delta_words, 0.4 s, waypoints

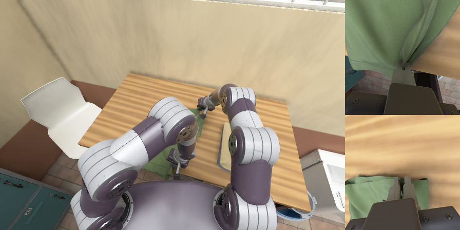R 177 745 617, -20 88 43, 95 29 -14, 10. L 3 762 265, -24 97 10, 90 26 -36, 3. Base. Camera 1612, 0 80 60, 100 0 0

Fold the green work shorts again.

R right 25 down 25 near 7 ccw 2 tipleft 4 close 4 L right 9 down 12 near 3 tipaway 1 cw 1 tipleft 3 close 3 B500500500
